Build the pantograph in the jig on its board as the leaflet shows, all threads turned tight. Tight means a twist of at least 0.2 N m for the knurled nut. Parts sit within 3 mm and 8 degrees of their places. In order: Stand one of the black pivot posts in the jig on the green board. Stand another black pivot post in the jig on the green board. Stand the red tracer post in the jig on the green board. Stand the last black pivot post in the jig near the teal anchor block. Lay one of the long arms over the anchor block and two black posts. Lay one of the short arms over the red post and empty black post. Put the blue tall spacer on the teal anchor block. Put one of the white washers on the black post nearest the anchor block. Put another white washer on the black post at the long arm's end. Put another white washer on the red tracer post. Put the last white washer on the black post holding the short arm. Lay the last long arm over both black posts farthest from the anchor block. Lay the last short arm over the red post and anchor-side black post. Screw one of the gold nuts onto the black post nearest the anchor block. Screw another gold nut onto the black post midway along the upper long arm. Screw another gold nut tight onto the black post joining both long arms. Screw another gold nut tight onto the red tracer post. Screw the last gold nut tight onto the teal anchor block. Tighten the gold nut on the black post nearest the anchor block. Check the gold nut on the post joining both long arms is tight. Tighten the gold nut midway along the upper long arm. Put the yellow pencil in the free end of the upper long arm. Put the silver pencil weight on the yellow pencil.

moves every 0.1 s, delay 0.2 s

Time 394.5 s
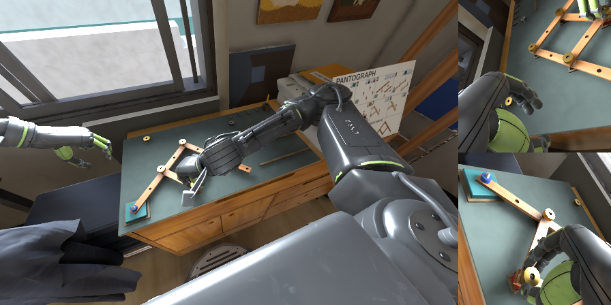C551 R473611307500600500412500547019t515527624i524560625m506562626r490543556l478542551e562556333 L403593317501600500424500435036t514478624i523427626m506428625r490460566l479461560e370549230 E479551

R501499499500478499500t500495500i500508500m500508499r500499504l500498504e513488499
R502500498500462499500t500498501i500507501m500506500l500499503e516477497 Le500502501
R502499499500460500500r500499507l501498506
R501498500500463501500l500499503
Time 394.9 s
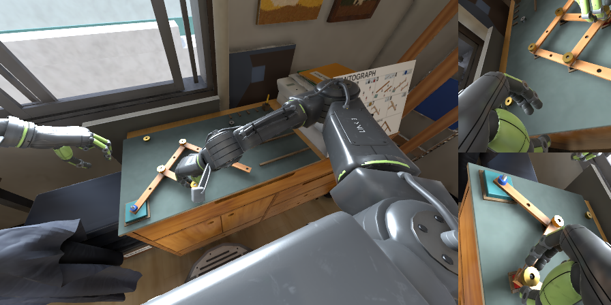C551 R473611306501600500403501524031t515522624i524567625m506569625r490541558l478541553e565553332 L403592317501600500424500435036t514478624i523427626m506428625r490460566l479461560e370549230 E479551

R501499500500465501500r500499504l500500503
R501499500500466500500l500500502
R501499500500465500500r500500502e491519503
R501499499500460500500e487531503
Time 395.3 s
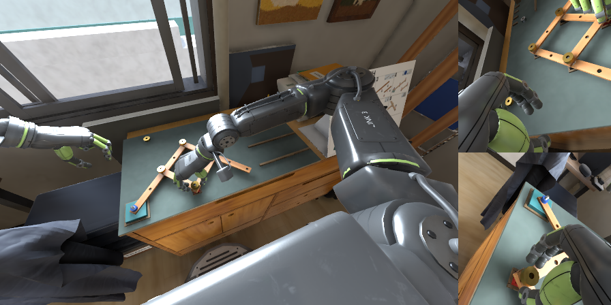C551 R473612307501600500405501470033t515523625i524570626m506571626r490540564l478540557e568546332 L403593317501600500424500435036t514478624i523427626m506428625r490460566l479461560e370550230 E479551

R502500498499454500500l500500501
R502499499499451500500
R501498499500451500500
R501499499500466500500
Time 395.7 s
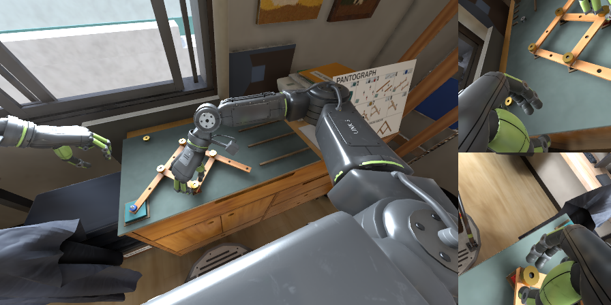C551 R474611307501600500441500420033t515523625i524570626m506571626r490540566l478540558e561555333 L403592317501600500424500435036t514478624i523427626m506428625r490460566l479461560e370550230 E479551

R501499499500486500500l501499501
hold
hold
hold
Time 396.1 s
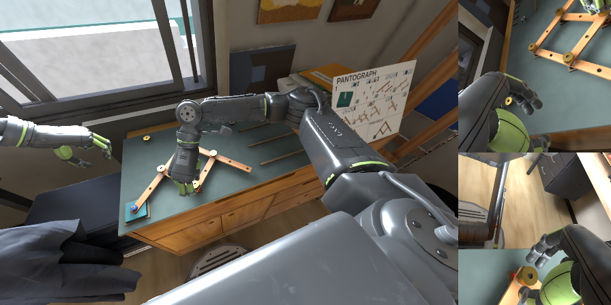C551 R474611306500600499477500403033t515523625i524570626m506571626r490540566l479539559e550559333 L403592317501600500424500435036t514478624i523427626m506428625r490460566l479461560e370550230 E479551

hold
R500500499t500507500i500494500m500494500
R501500499501501501500
Rt500507500i500494500m500494500
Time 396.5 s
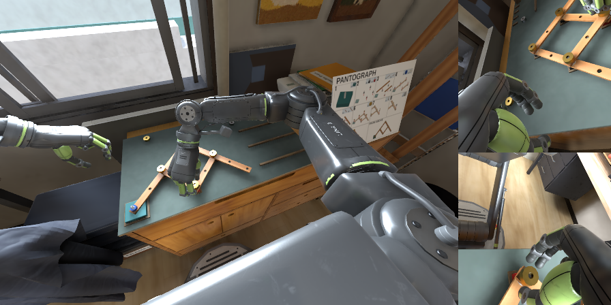C551 R474611307500600500476500403033t515523625i524570626m506571626r490540566l479539560e550558333 L403592317501600500424500435036t514478624i523427626m506428625r490460566l479461560e370550230 E479551

R502500500500501500500t501501500i500494500m500494500
Ri500494500m500494500e500498500
R501499499500501500500t501504499i500498499m500499499
R501499499500502500500t501513497i499497498m500498498r500500499l500500499
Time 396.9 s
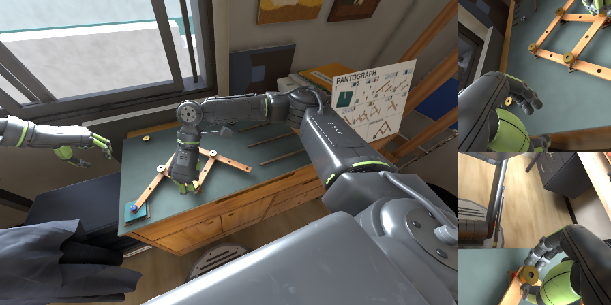C551 R474611307500600500475500403021t514527625i524563626m506563626r490540566l479539560e550558333 L403592317501600500424500435036t514478624i523427626m506428625r490460566l479461560e370550230 E479551

R501500500500503500500t502521494i499494497m500495497r500500497l500500497
R501499500500507501500t502524492i498490497m500491496l501500497
R501499499500514501500t503522493r500500497
R501499498500523500500i498489497r500500497l501501497
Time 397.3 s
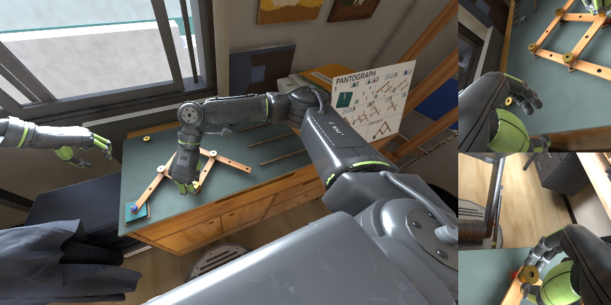C551 R474612307500600500471500404019t514529624i524563625m506563625r490540564l479539558e551558333 L403593317501600500424500435036t514478624i523427626m506428625r490460566l479461560e370550230 E479551

R501499499500530500500e523493499
R501499499500533501500r500500497
R501499499500533501500r499500497l500500498
R501499499500533500500
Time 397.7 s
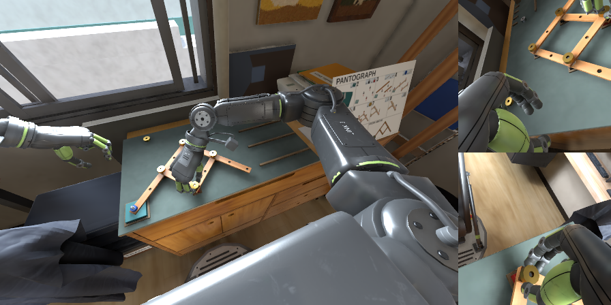C551 R474612307500600501438501421018t514529624i524562626m506563625r491540561l480540555e558557333 L403593317501600500424500435036t514478624i523427626m506428625r490460566l479461560e370550230 E479551

R500499499499533500500e516484498
R500499499499533501500r500501498l500501498
R501499499500533500500
R501499499500533500500
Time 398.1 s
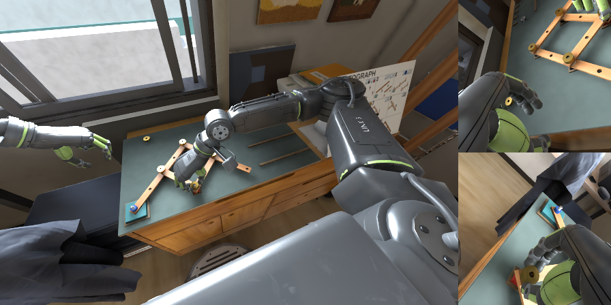C551 R473612307500600500408500460018t513529624i524562626m506563625r490540558l479540553e567552332 L403592317501600500424500435036t514478624i523427626m506428625r490460566l479461560e370550230 E479551

R500499499500534500500
R500499499500534500500t505522493r500502499l500501499
R500499500500533501500
R500499500500534501500
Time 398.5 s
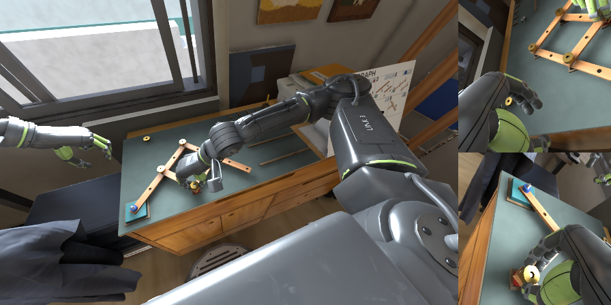C551 R474612306500600500400500508018t513529624i524562625m506563625r490541557l479541551e568550332 L403593317501600500424500435036t514478624i523427626m506428625r490460566l479461560e370550230 E479551

R500498500500532500500
R500498500500520500500
hold
R500499500501502499500
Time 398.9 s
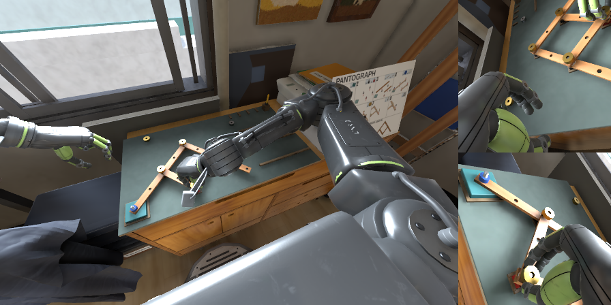C551 R473612306499600499415500552018t513529624i524561625m506563625r490543556l478542551e562556333 L403593317501600500424500435036t514478624i523427626m506428625r490460566l479461560e370550230 E479551

hold
hold
R501498500500499500500t504517495i499494498m500493497
R501498500500497500500t501506499i500498499m500497499
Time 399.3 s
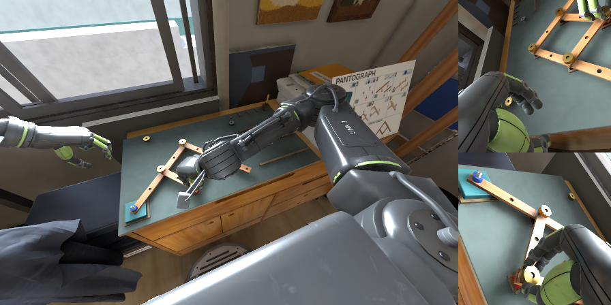C551 R473612306500600500416500555018t513529624i524561625m506563625r490543556l478542551e560556333 L403592317501600500424500435036t514478624i523427626m506428625r490460566l479461560e370550230 E479551

R500498500500496499500t500499500i500501500m500501500
R500499500500493499500t500497500i500503500m500503500
R501499499500478500500t500496500i500505500m500505500
R502500499500463500500t501495499i500508500m500507500r500500503l500499503e523484497
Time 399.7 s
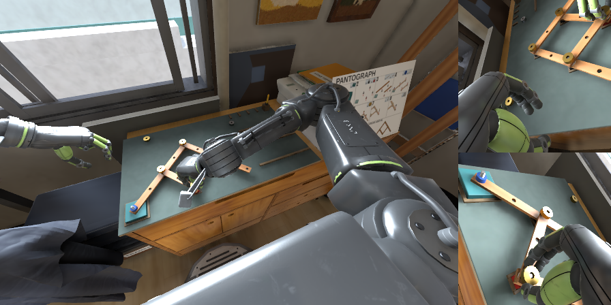C551 R473611306500600500413500550021t513527625i524562625m506564625r490543556l478542551e561556333 L403593317501600500424500435036t514478624i523427626m506428625r490460566l479461560e370550230 E479551

R502500500500458500500m500504500r500499504
R502499500500460500500t501499500m500502500r500498507l501498506
R501498501500463500500r500499504l500499503e499484499
R501499501500466500500r500500504 Le501496499
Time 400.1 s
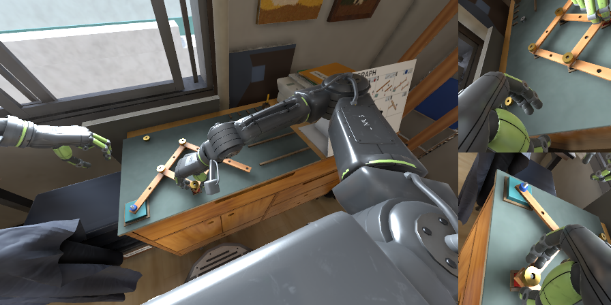C551 R473611306501600500400501500033t514522624i524570625m506570625r490542559l478541553e568550332 L403592317501600500424500435036t514478624i523427626m506428625r490460566l479461560e370550230 E479551

R500498500500465500500r500500502l500500502e493517503
R501498499500461500500e490532503
R503502498500458500500r500500502
R502499499500454500500l500500502
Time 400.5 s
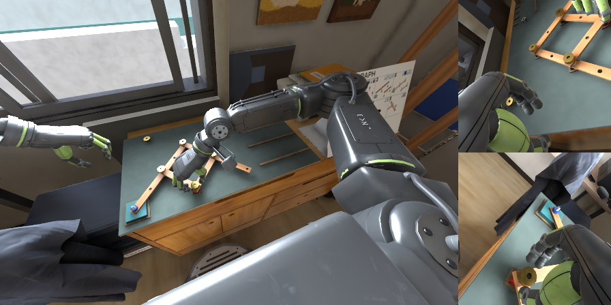C551 R473611307501600500414501449033t514523625i524570625m506570625r490541564l478540557e566549332 L403592317501600500424500435036t514478624i523427626m506428625r490460566l479461560e370549230 E479551

R501499499500455500500r500500502
R500498499500471501500r500499501
R501499499l501500501
hold
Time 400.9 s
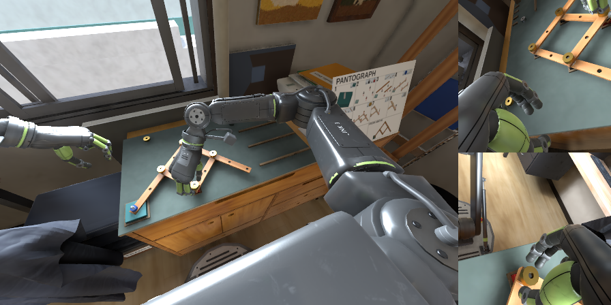C551 R473611306500600500461500408033t514523625i524570625m506570625r490541566l478539559e555558333 L403593317501600500424500435036t514478624i523427626m506428625r490460566l479461560e370549230 E479551

R502500500500500500500
R501499500
hold
Rt501506500i500495500m500495500
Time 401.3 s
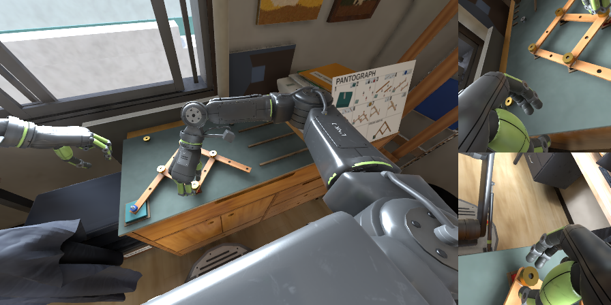C551 R473611306500600500465500407033t514523625i524570625m506570625r490540566l479539560e553559333 L403592317501600500424500435036t514478624i523427626m506428625r490460566l479461560e370549230 E479551

R501500499
Rt500506500i500495500m500495500
R502500500500501499500t500500499i500495500m500495500
Ri500495500m500495500
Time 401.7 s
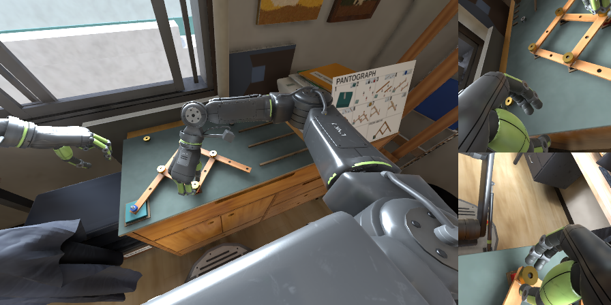C551 R473612306500600500464500407025t515526625i524566625m506566625r490540566l479539560e553559333 L403593317501600500424500435036t514478624i523427626m506428625r490460566l479461560e370549230 E479551

R501500499500501500500i500495500m500495500
Rt501502500i499499500m500499500
Rt502514497i499496498m500496498r500500498l500500499
R501499500501501500500t503526492i498491496m499491495r500500497l500500497
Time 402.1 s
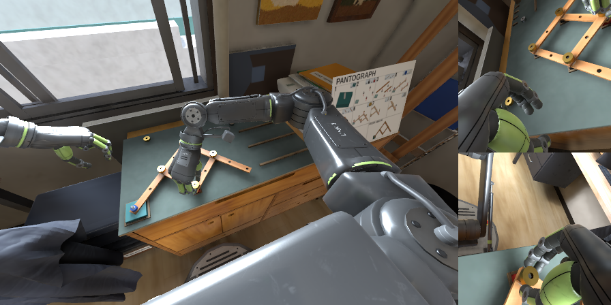C551 R474612306500600500463500407022t515525624i524561626m506562626r490540566l479539560e553559333 L403593317501600500424500435036t514478624i523427626m506428625r490460566l479461560e370549230 E479551

Rt504532488i498486494m499486493
R501499499t503530489r500500497l501500497
R501499499500501501500i497485495r500500497l501500498
Rt504529489i497485495l501500498
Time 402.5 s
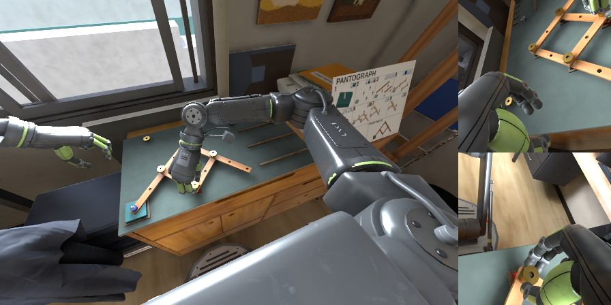C551 R474612307501600500462501407018t514529624i524562625m506561625r491540563l479540557e553559333 L403593317501600500424500435036t514478624i523427626m506428625r490460566l479461560e370549230 E479551

R502499499500501500500r500500497l500500498
R501499499500502500500
R501499499500511500500t505526490i498487495m499488494r499500497l500500498e508495500
R501499499500521500500t504521493i498490496m500491496l500501498
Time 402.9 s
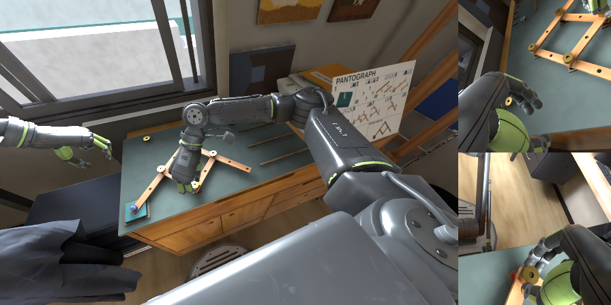C551 R474612307500600500461500408018t513529624i524561625m506561625r491540560l479540554e554559333 L403592317501600500424500435036t514478624i523427626m506428625r490460566l479461560e370549230 E479551

R501499499500526501500r500501498l500501498
R501499499500526501500m500491496
R501499499500526500500l500501499
R501499499500524500500t504524492i498488496m499489495r499501499l500501499e513491498
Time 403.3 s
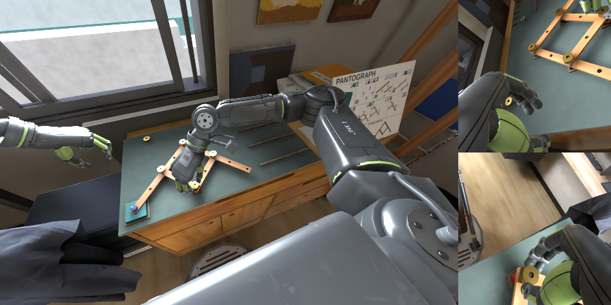C551 R473612306500600500435500424018t514528624i523561625m507561625r490540557l479541552e560557333 L403593317501600500424500435036t514478624i523427626m506428625r490460566l479461560e370549230 E479551

R501498499500515501500t504523493i499489497m499490496
Rt505523493r499501499
Rt506526491i498488496m500488495r500502499
Rt506529489i497486495m500487494
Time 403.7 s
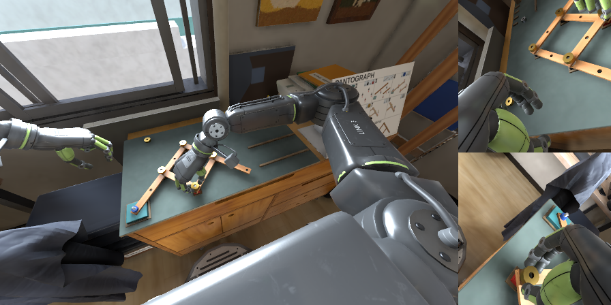C551 R473613307500600500417500445018t513528624i524561625m506561625r490541556l478542551e565555332 L403594317501600500424500435036t514478624i523427626m506428625r490460566l479461560e370550230 E479551

R501499499500502500500t506530488m499486493
R501499499500510500500
R501499499500518500500
R500499499500521500500
R500499499500520500500
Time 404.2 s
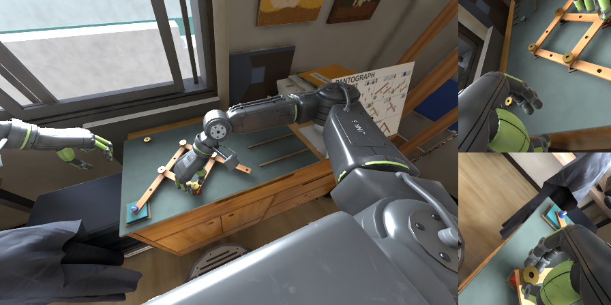C551 R474613306500600500413500450017t513529624i524561625m505561625r490543556l478542551e567555332 L403594317501600500424500435036t514478624i523427626m506428625r490460566l479461560e370550230 E479551

R500499499500513501500
hold
R500499499500501500500
hold
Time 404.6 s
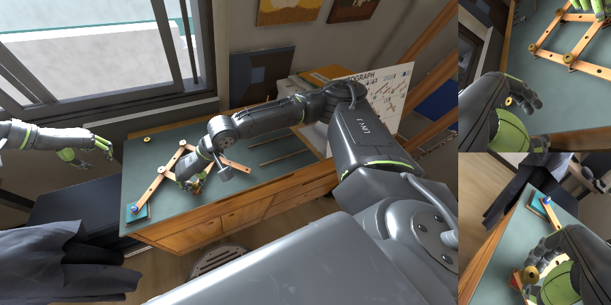C551 R473613306500600500403500474017t512529624i524561625m505561625r490543556l478542551e569553331 L403594317501600500424500435036t514478624i523427626m506428625r490460566l479461560e370550230 E479551

R500499499500502500500
R500499499500509500500t509530488i498485494
R500499499501517500500
R500499499501522500500
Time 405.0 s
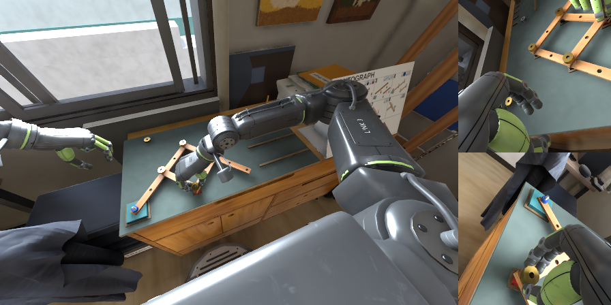C551 R473613306500600500403500476017t512529624i524561625m505561625r490543556l478542551e569553331 L403594317501600500424500435036t514478624i523427626m506428625r490460566l479461560e370550230 E479551

R500499499500521500500
R500498500500513500500e498500501
R501498501500505501500t505527490i497490496m500487494
R501499501t505530488i497489495m500485493
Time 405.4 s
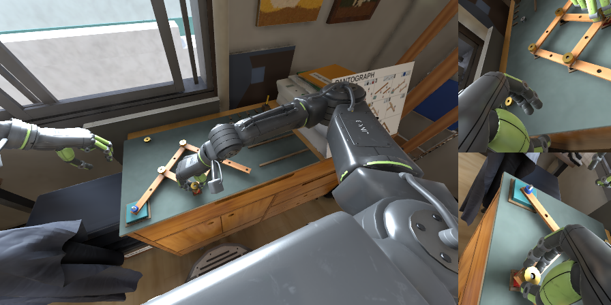C551 R473613306500600500400500504016t515529624i524559624m505562625r490543556l478542551e569555332 L403594317501600500424500435036t514478624i523427626m506428625r490460566l479461560e370550230 E479551

hold
R501499501501502499500
R501499501500508499500
R501499501500514500500
